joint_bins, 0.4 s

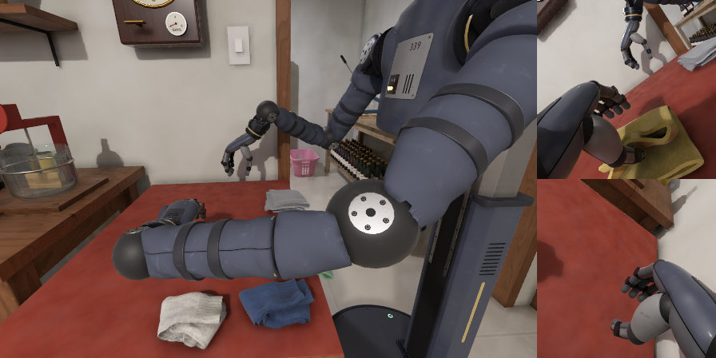R joints 15 34 -21 118 17 -86 38, 509 -250 893, 0 0 -100, 99 -14 0, 42, tips 15 18 124, 21 75 125, 4 75 125, -12 76 122, -28 77 110. L joints 45 18 -44 46 119 -74 -98, 579 48 853, -2 -61 -79, 2 79 -61, 61, tips 15 -9 125, 21 -84 125, 4 -84 126, -13 -85 122, -28 -87 109. Torso joints 734. Base. Camera 417 548 1161, -1 -94 -35, -100 2 -3

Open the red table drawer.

128 128 128 128 128 128 128 112 128 128 128 128 128 128 128 128 128 128 128 128 128 128 128 129 133 122 129 135 128 126 165 128 128 128 128 128 128 128 128 128 128 128 128 128 128 128 128 128 128 128
